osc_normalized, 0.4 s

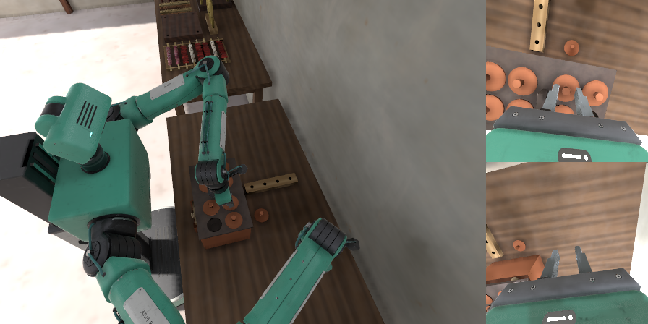R 603 -371 998, 0 0 -100, -1 -100 0, 32. L 422 -101 957, 24 0 -97, 0 -100 0, 32. Base. Camera 373 -503 1788, 13 55 -83, 97 -24 0

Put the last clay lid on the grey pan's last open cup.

[0.000, 0.000, 0.000, 0.000, 0.000, 0.000, 0.41, 0.206, -0.003, 0.008, -0.023, 0.185, 0.305, 0.41, 0.000, 0.000, 0.000]
